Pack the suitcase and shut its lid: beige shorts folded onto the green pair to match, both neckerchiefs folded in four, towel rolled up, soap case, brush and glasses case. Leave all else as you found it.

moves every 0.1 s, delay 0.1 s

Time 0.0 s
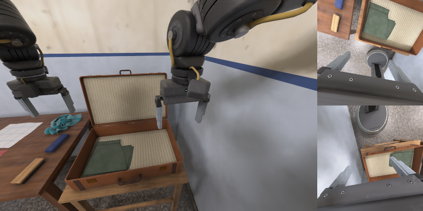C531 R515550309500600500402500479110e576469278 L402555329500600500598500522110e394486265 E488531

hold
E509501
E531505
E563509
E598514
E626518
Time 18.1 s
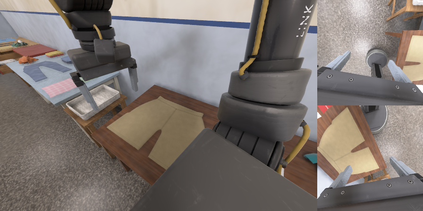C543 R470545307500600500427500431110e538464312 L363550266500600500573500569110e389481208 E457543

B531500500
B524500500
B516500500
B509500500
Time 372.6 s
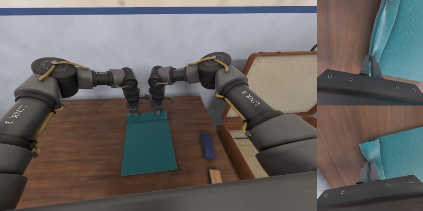C549 R498643358500600499512499401007e548548335 L462643354500600500512500401007e419547321 E494549

R501488494505501501500e510487501 L501489494505501500500
R501486489507501501500 L501487489507500501500
R501489487510500501500 L501489487509500501500
R501492487512500501500 L501492487512500501500
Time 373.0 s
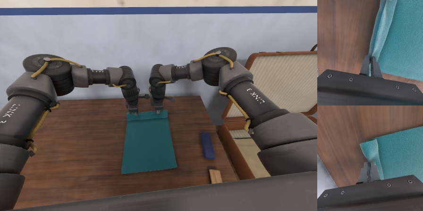C549 R498638357499600506511506401007e551544335 L462639353499600507511507401007e416543320 E494549

R501495486512500501500 L501495487513500501500
R501496486512500501500 L502496486513500501500
R502498487511500501500 L501497487510500501500
R502498490508500501500 L501498490507500501500
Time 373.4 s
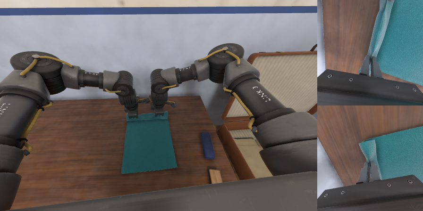C549 R499636352498597523510524403007e554542335 L463636348498597524511524404007e412542319 E494549

L501500495504500501500
R500500498501500500500
hold
hold
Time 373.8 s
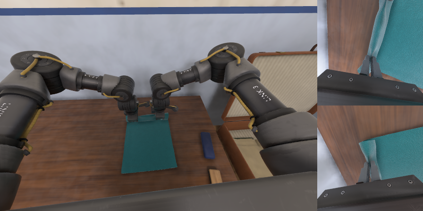C549 R499635349497595531510531405007e554541335 L463636345497595531510531405007e412541319 E494549

hold
L500499499
R500500499501500501500 L500499498501500500500
R500500497503499502500 L500499496503501498500
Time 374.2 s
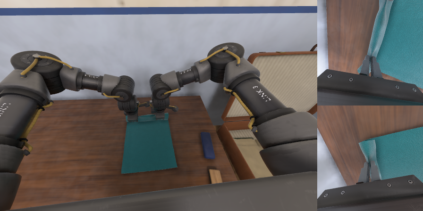C549 R499636349497595531510531405007e554541335 L463636345497595530510531405007e412541319 E494549

R501499493505498504500 L500500493506502497500
R501499490507498506500 L500500490508502496500e489501497
R501500488508498507500 L501501488509503495500e491503498
R502501488508498507500 L501501489510503495500
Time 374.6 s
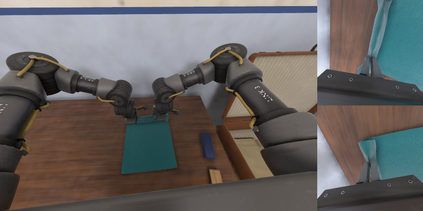C549 R499635346490592538510538408007e557542336 L463635342502592538510538408007e410542319 E494549

R502502489509497506500 L502502489510502495500
R501503490509498505500 L501503490510502496500
R501505490509498504500 L501504490510502497500
R501506490510499503500 L500506491511502499500
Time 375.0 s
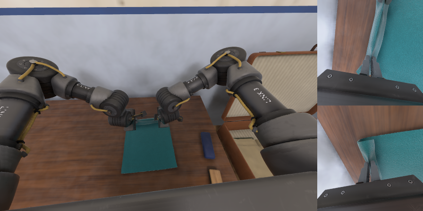C549 R500636342481586548509550414007e559545336 L464636338509586551509550414007e407545318 E494549

R501508491510499503500 L500508491511501500500
R501509492510499503500e474508497 L501509492511501500500
R501510493509499502500e468504495 L501510493509500500500
R501511494508500501500e464503494 L501511494507500500500e530510506
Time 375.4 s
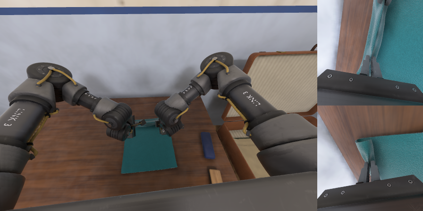C549 R500639338476577559508562422007e552548335 L464639334510577563508562422007e412550319 E494549

R500510495506500500500e469506494 L500510495506500500500e532505505
R500509496504500500500e479507495 L500509497504500500500e527502504
R501505498 L501505499503500501500e521502502
R501503499501500500500 L500503500e513501501
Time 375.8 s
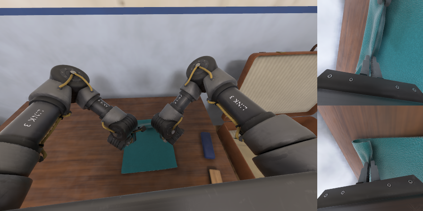C549 R500643337475573564508568427007e540551333 L464643333510572568508568427007e423553321 E494549

Le506501501
hold
hold
hold
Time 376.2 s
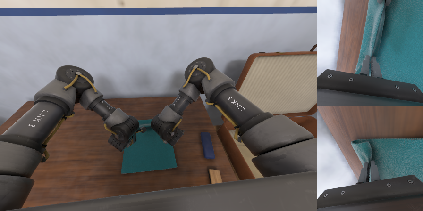C549 R500644337475572565508568427007e539552333 L464644333510572569508568427007e426554322 E494549

R500498501e495495499 L500497500e504494501
R500495501501500500500e491490498 L500494501e510488501
R500490502e489485497 L500490502501500500500e512483501
R500488502501500500500e491482497 L500488503e511481500
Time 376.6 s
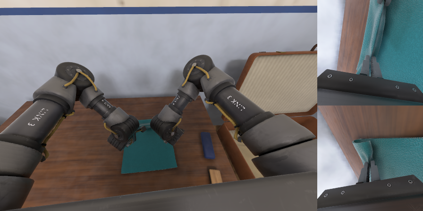C549 R500642337475572565508568428007e537550332 L464642333510572569508568427007e428551322 E494549

R500487503 L499487503501500500500e508482500
R500487504501500500500 L500486504501500500500e506484501
R500487504 L500487504501500500500e501486499
R499486505501500500500 L500487505501500500500e498488500
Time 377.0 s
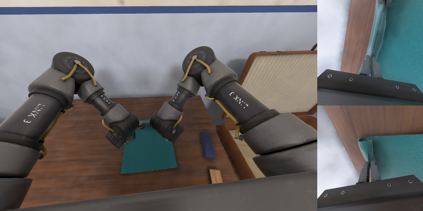C549 R500636338475571566508569428007e535543331 L464636334510571570508569428007e431544322 E494549

R499487505501500500500 L499487505
R500487505 L499487505501500500500
R500490504501500500500 L499490504
R500493503 L500493504501500500500
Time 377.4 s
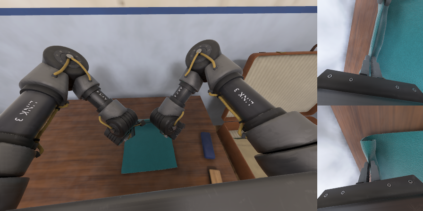C549 R500632340475570567508570429007e537538331 L464632336510570571508570429007e429539322 E494549

R500496502 L500496502
hold
hold
R500500500
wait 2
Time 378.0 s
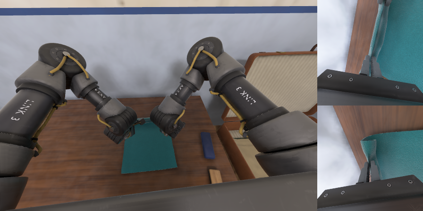C549 R500631341475570567508570430007e537537332 L464631337510570571508570429006e428538321 E494549

R500503500 L500503500
R500507500 L500507500
R500510500 L500510500
R500512500 L500512500
R500512499 L500511500
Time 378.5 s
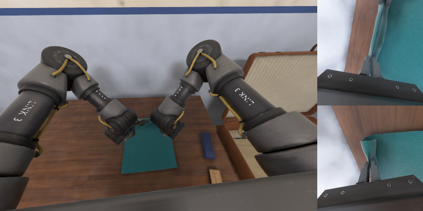C549 R500633341475570567508571430007e537539332 L464633337510570571508570429006e428540322 E494549

R501510498 L500510499
R501507496 L500507496
R501505493499500500500 L501506493
R501504490 L501505489499500500500e524501502
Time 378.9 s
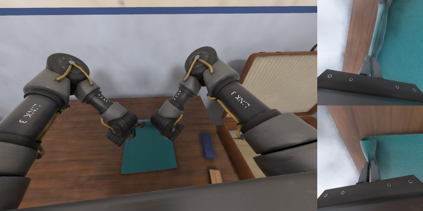C549 R500637340475570567508570429007e537544332 L464637336510570571508571430006e428545322 E494549

R501505487499500500500 L501505488e529499500
R501507487498500500500 L501506488498500500500e521501499
R501509489497501500500 L501508490497500500500e508504500
R501510495 L500510495e498508500
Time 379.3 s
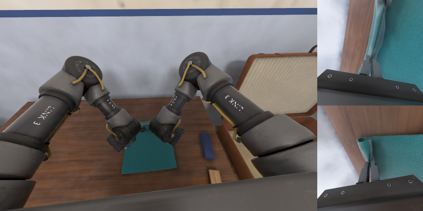C549 R500641336475571566508569428007e532547331 L465641332511571570508569428007e436547322 E494549

R500507501 L500508501e493507499
R500507504 L499508503e488507500
R500506505 L499505505e488506500
R500502504501500500500 Le491502500
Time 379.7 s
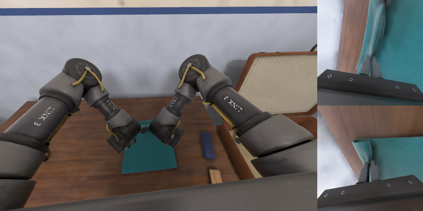C549 R501643335476572565508568427007e533549331 L465643331510572568508568427007e434548322 E494549

R500501501 Le496501500
L500498501501500500500e500499500
Le501501500
hold
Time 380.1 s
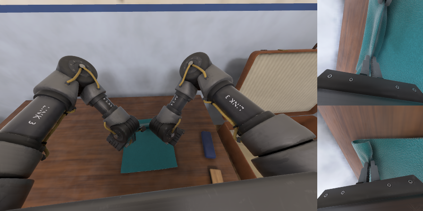C549 R501642336476572565508568427007e533548331 L464642332510572569508568427007e432547322 E494549

L500502499
hold
hold
R500501498496500499507 L500501498496499501507
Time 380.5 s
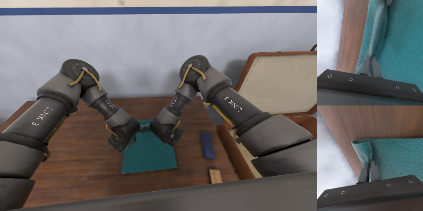C549 R501643336476572565508568427007e534549331 L465643332510572569508568427007e433549322 E494549

R501502496492501498513 L500502496492499501513
R501502496490501498500 L501502496490499500500e464500497
R500502495490500498511 L501502495490499500504e462505496
R499501495490500498500 L500501495490500500500e470503496
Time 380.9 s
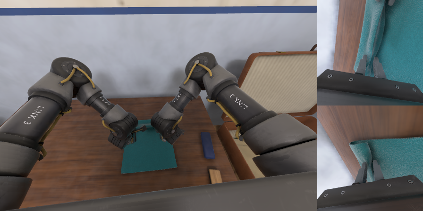C549 R501644335478578559508562422020e539548333 L464644331509578563508562422020e425548322 E494549

R499500495490500499504 L501499495490500499503
R501501494489501499500 L501501494489500499500
R500497495490501498504 L501498495490500500504
R501499494490500497500e508490501 L501500494490499501500
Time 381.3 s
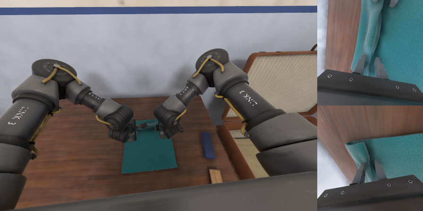C549 R501644333480586548509550414027e548545335 L465644329509586551509550414027e415548320 E494549

R500500494490500497504e507493501 L500499493490499501504
R501500494490501497500e507496501 L500500493490499501500
R501499494490501497500e506497501 L501499494490499501500
R501495496493501498500e505492500 L501495496492499501500
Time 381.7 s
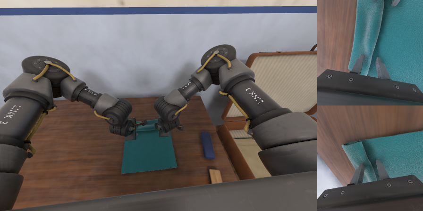C549 R501644330485592536510537408035e551543335 L465644326507592538510538408035e413545320 E494549

R500491498494500499506 L500491498494500500506
R500486499494500498500 L500486500494500501500
R499482501493501497503 L500482501493499501503
R499482505493501497500 L500481506492499502500
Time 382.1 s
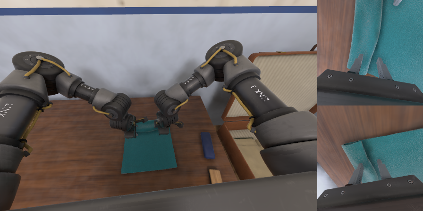C549 R501641329488596527511528405041e553539335 L465641325506595529510528405041e411541319 E494549

R499483510494501497500 L499483510493499502500
R500486512495500497500 L499486511494500502500
R499490510496500498500 L499491509496500501500
L499495506
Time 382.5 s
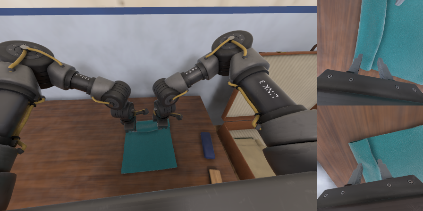C549 R501634332492598518511519402044e555533334 L465634328504598520511519402044e411534318 E494549

hold
R500500500
hold
hold
hold
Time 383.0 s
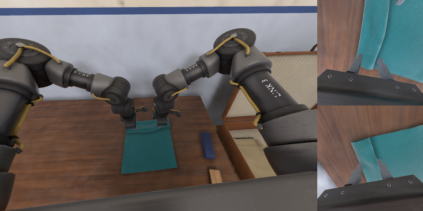C549 R501633334493598517511517402044e556532334 L465633330503598518510518402044e410533318 E494549

hold
L500501500
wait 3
R501503503498500499514 L498503502498500501514
R503506506496500498539 L496506504496500501540
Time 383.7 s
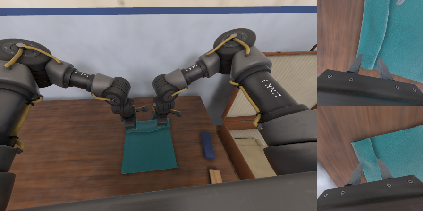C549 R501633334493598516511517402044e556532334 L465633330503598518510518402044e410534318 E494549

R505510508494500497500 L494510507493499502500
R506513510493500496540 L493513509492499502540
R504515509493500496527 L495515508493500502533
R502517507494500497520 L497516507494500502526
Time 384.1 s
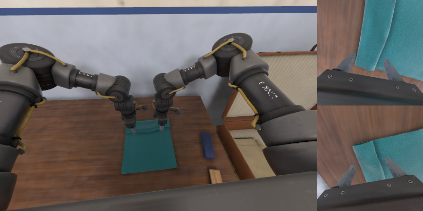C549 R503637337498600508511508401094e556535335 L462638333501600508511508401088e410536318 E494549

R500517506 L499517505496500501500
R500518505498501499503e495512501 L499518505497500500503e505511502
R500515503498501500500e495508500 L499516503
R499512502e496508500 L500511502499500500500
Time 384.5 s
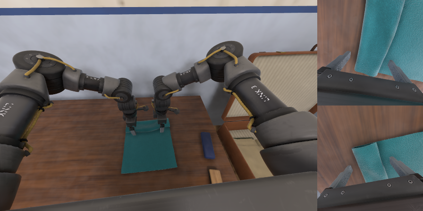C549 R503644340500600503511503401110e554540335 L462645335500600502511502401110e412541319 E494549

R500506502 L500506502
R500502503500500500495 L500502503500500500495
R500500506 L499501505
R499500507500499500492 L499500507500500500492
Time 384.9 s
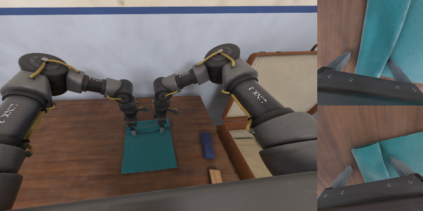C549 R503647341500600501510501401106e553542335 L461647336500600502511502401110e413543320 E494549

R499500508 L499500508
R499500508500500500497 L500500508500500500496
R499500508 L500500508
R499500508500500500496 L499500508500500500497
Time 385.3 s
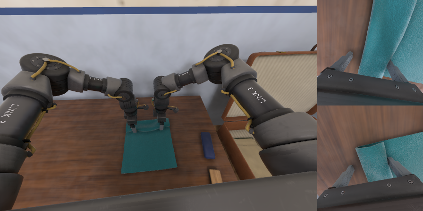C549 R502647344500600501511501401099e553543335 L461647339500600502511502401098e414543320 E494549

R499500508 L499500508
R499500508500500500497 L499500508500500500497
R499500508 L499500508
R500500508 L499500508
